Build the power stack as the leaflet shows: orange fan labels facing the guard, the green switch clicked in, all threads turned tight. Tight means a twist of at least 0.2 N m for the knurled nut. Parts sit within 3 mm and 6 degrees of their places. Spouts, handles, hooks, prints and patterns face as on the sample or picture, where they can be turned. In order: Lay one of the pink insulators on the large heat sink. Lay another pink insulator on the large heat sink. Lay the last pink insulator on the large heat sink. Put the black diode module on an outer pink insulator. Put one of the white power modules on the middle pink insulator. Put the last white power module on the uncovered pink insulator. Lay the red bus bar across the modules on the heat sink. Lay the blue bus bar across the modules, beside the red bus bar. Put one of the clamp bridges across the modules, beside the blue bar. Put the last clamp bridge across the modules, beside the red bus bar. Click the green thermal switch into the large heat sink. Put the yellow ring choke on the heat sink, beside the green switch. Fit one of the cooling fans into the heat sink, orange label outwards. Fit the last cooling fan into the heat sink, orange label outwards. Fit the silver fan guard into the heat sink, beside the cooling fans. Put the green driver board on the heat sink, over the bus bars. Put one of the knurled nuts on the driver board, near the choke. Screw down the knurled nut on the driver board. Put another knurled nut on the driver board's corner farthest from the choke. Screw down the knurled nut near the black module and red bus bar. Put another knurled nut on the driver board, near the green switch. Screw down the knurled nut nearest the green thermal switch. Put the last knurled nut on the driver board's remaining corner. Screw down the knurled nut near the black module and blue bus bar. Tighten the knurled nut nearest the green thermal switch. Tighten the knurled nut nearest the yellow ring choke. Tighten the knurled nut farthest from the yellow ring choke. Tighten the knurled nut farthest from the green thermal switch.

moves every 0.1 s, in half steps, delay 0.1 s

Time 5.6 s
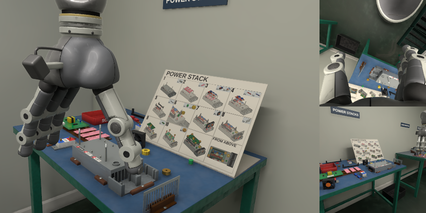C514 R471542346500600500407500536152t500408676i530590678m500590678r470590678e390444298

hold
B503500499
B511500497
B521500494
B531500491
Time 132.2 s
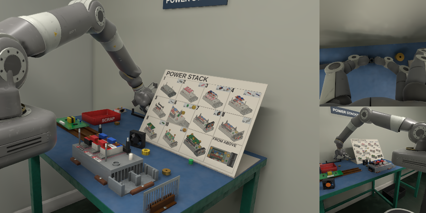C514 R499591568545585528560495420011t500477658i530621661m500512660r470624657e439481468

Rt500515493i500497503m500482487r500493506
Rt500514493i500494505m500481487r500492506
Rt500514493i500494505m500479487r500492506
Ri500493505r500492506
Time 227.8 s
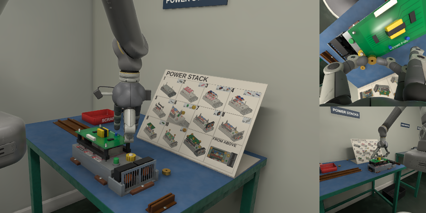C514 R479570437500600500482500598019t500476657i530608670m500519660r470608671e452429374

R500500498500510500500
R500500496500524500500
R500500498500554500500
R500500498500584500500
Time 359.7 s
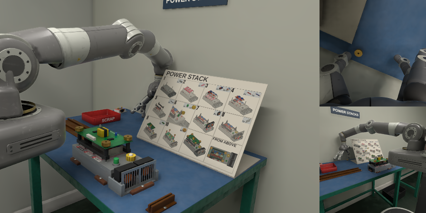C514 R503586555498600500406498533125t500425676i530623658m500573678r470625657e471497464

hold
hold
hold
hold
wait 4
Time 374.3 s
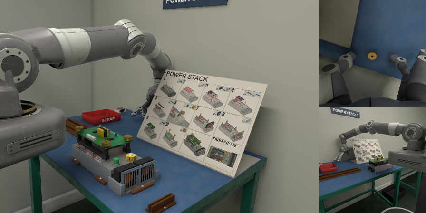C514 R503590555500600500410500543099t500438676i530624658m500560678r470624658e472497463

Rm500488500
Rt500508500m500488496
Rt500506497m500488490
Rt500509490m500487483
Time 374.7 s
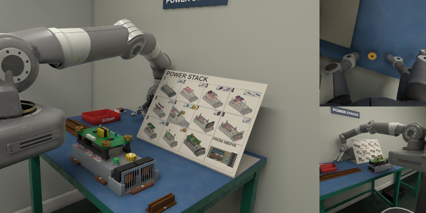C514 R503590555500600500410500543072t500450676i530624658m500546676r470624658e472497463

Rt500511484m500489486
Rt500512485m500490492
Rt500509490m500497497
Rt500506495m500496499
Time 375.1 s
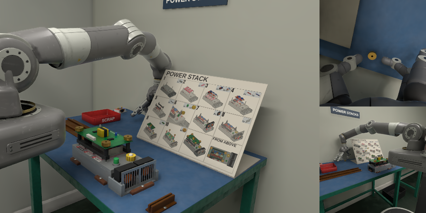C514 R503590555500600500410500543044t500464661i530624658m500531661r470624658e472497463

Rt500504499
Rt500499504r500501499
Rt500495506i500499501m500494498r500499501
Rt500501500i500501499m500499500r500502498
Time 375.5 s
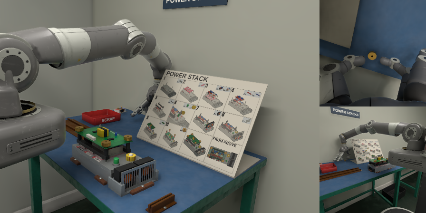C514 R503590555500600500410500543038t500467659i530624658m500529660r470623658e472497463

Ri500501499m500501501r500502498
hold
Rt500502499
hold
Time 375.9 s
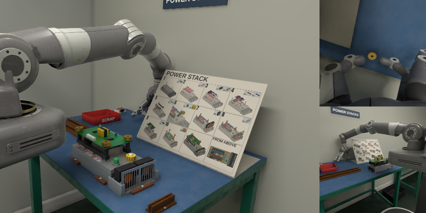C514 R503590555500600500410500543036t500469658i530623658m500528660r470623659e472497463

Rr500503497
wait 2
R500504500
R500510500
R500518500
R500526500
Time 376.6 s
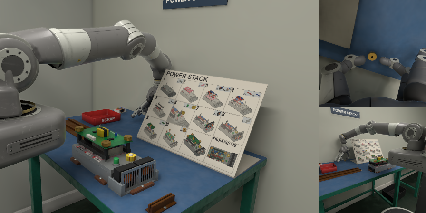C514 R503592555500600500410500543036t500469658i530623658m500528660r470622659e472498464

R500522500
R500514500
hold
hold
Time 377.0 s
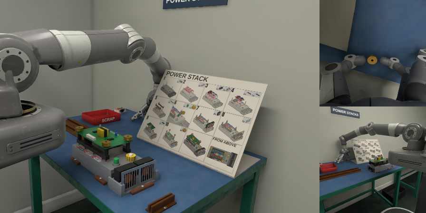C514 R503595555500600500410500543036t500469658i530623658m500528660r470622659e472501464

R500500500
Rt500508500m500491500r500502498
Rt500501500m500498499
Rt500503499i500499501m500495498r500500499
Rt500505500i500501499m500495500r500503497
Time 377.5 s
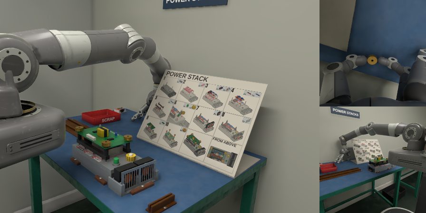C514 R503595555500600500410500543028t500472658i530623659m500524660r470621660e472500464

Rt500509500m500496501
Rt500503500i500502498m500496501
Rt500498499m500499499
Rt500499499i500500499m500495497r500502498
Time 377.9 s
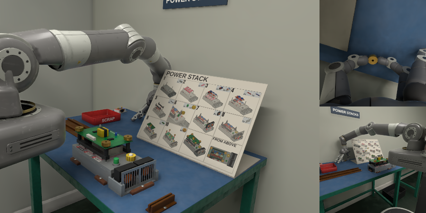C514 R503595555500600500410500543022t500476658i530622659m500521661r470621661e472500464

Rt500501498i500496504m500493496r500497502
Ri500492506m500495498r500493505
Rt500504498i500492506m500495498r500493506
Rt500504499i500492506m500495499r500493505
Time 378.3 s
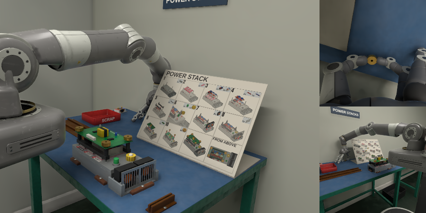C514 R502595555500600501410499543021t500475657i530616664m500519659r470615665e472500464

Ri500492505r500494504
Ri500492505
Rt500504499i500492505m500494498r500492505
Ri500492505r500492505
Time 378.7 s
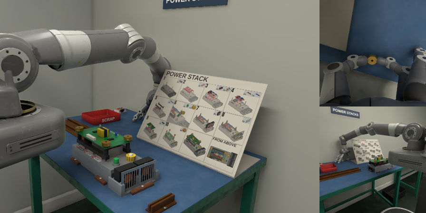C514 R502595555499600501410498543020t500476658i530613667m500519660r470612667e473500464

R504502498
R506498498i500492505m500493497r500492505
R506494496
R500476498i500492505r500492505
R488448502i500492505r500492505
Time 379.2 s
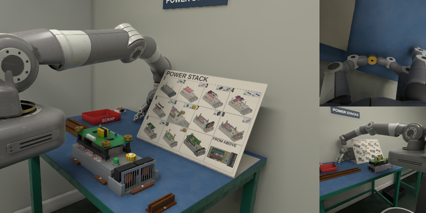C514 R503594555499600501410499543020t500476658i530607670m500519660r470607670e473498463

R470424495498496498500i500492504r500494503
R450414481498494500500
R437416467500490500500e509400454
R429424453500488500500i500496501r500497501
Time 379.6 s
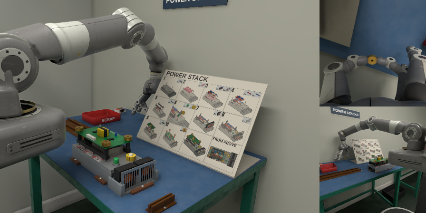C514 R495577552500600500408500540020t500476658i530598675m500519660r470599674e473480457

R423432443498486502500
R423446431498482502500i500498501r500496502
R421460419500480502500
R426478407498480502500
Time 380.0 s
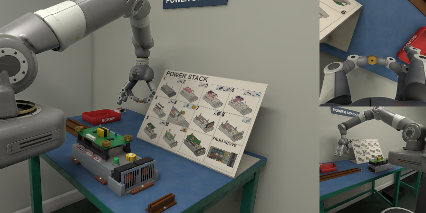C514 R478564538501600501404501528020t500476658i530595676m500519660r470596676e472458443

R432492401498480502500e499436432
R440500397498480502500e499444430
R448500393498480502500e491446428
R452498389498480502500e487448426
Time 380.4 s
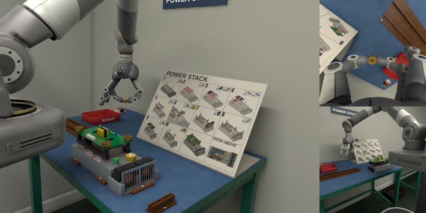C514 R463562516501600501401501513020t500476658i530595676m500519660r470595677e470444427

R458498387498480502500
R466500381498480502500
R472500378498478502500
R480500384498480502500
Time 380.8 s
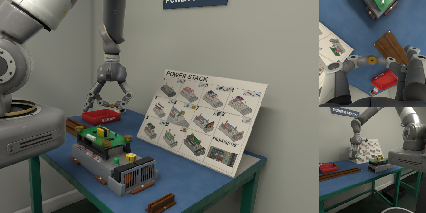C514 R455562490501600501400501497020t500476658i530595676m500519660r470595677e464431409

R488500392498484502500
R492500412498486502500e449466443
R495500436498490502500e453474461
R499502464498494502500e476488480
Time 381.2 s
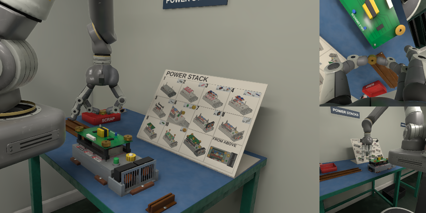C514 R452562468501600500401501484020t500476658i530595676m500519660r470595677e453424395

R502506486
hold
hold
hold
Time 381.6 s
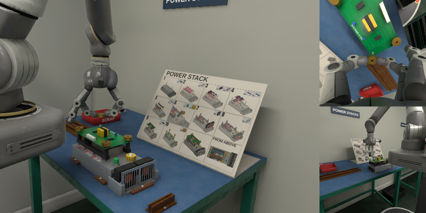C514 R452563464500600500402500482020t500476658i530595676m500519660r470595677e452423395

R500500500
hold
hold
R500500500
